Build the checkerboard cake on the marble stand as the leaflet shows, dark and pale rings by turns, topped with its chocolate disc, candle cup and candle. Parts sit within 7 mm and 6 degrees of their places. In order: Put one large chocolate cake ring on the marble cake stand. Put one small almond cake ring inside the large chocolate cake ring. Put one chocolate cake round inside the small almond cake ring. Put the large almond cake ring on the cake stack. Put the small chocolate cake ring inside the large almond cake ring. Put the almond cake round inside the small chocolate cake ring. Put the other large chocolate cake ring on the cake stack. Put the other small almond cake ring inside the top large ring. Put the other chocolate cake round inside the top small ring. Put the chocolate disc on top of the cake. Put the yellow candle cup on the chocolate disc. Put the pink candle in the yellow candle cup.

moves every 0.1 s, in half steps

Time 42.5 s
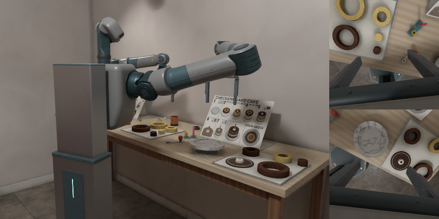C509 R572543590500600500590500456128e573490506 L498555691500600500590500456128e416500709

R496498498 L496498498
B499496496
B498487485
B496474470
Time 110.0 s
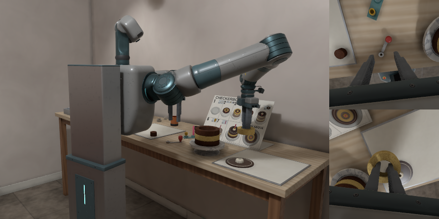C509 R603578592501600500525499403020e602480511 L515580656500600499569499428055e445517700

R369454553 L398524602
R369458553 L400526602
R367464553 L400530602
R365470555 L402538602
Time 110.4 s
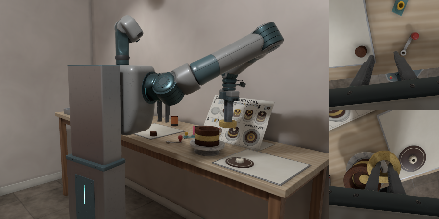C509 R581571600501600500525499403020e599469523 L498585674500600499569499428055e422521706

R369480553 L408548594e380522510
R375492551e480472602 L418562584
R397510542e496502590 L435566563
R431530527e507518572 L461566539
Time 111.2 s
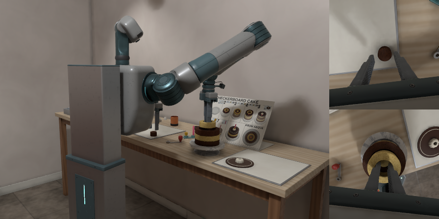C509 R559575609500600500525500403020e595465545 L484601688500600499569500428055e401528707

hold
hold
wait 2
R500500498 L502498498
R502500498 L502498496
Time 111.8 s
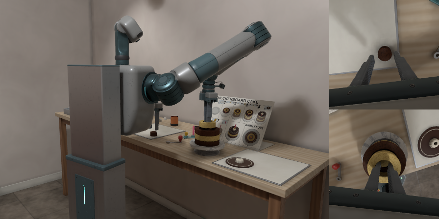C509 R559575610500600500525500403020e595465545 L484601688500600500569500428055e401528707

hold
hold
hold
hold
R498502498 L498510498
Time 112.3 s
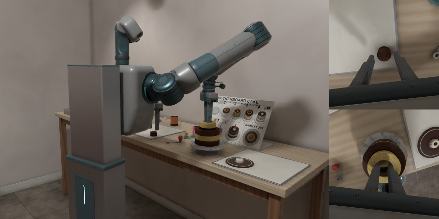C509 R559575609500600500525500403020e595465545 L484601688500600500569500428055e401528707

R496506496 L498522498
R496514496 L498530498
R498518498 L500528498
R498522498 L498518498
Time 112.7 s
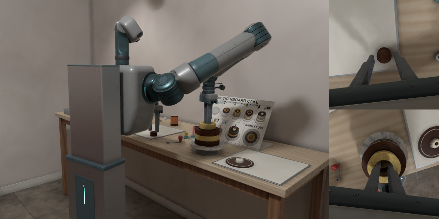C509 R559577609500600500525500403020e596466546 L484605688500600500569500428055e401531707

R498524498
R498524498
R498524498
R498522498
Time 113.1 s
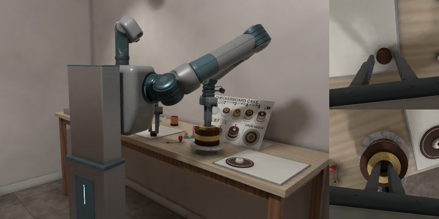C509 R559581609500600500525500403020e596468548 L484606688500600500569500428055e401531707

R498520498
hold
R500504498
hold
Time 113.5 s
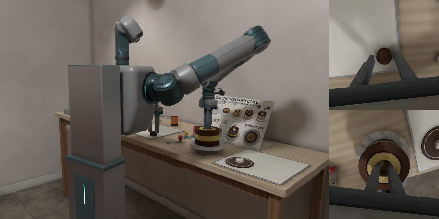C509 R559584609500600500525500403020e597469550 L484606688500600500569500428055e401531707

hold
L500500498500500500489
hold
hold
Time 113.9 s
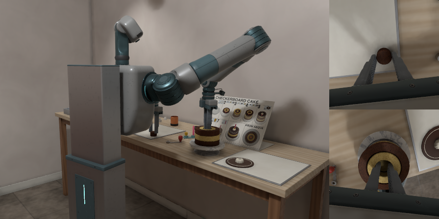C509 R559584609500600500525500403020e597469550 L484606688500600500569500428044e401531707

hold
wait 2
R498498498500500500490 L498498498500500500497
R498498498500500500490
hold
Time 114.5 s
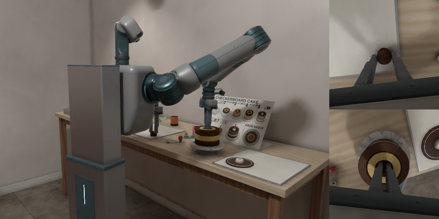C509 R559584609500600500525500403009e597469550 L484606688500600499569500428041e401531707

R498498498500500500503
R498494498
R498486500
R498474500 L498492500
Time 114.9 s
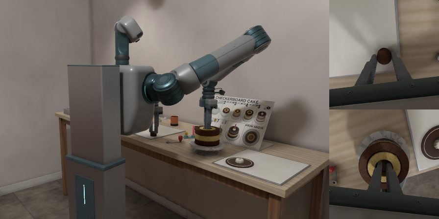C509 R559583609500600500525500403012e597468549 L484606688500600499569500428041e401531707

R498464500 L498480500
R504454492 L500466498
R512446480 L500454498
R529448457 L502442494
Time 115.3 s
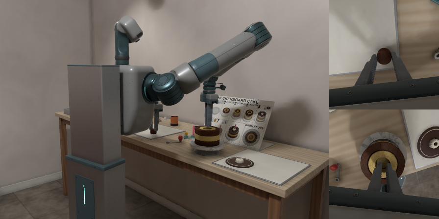C509 R560575608500600500525500403012e596465545 L484601688500600499569500428041e401529707

R551464427 L508430488
R568482405e525540361 L521420474
R578498392 L541416453
R582506388 L561418435
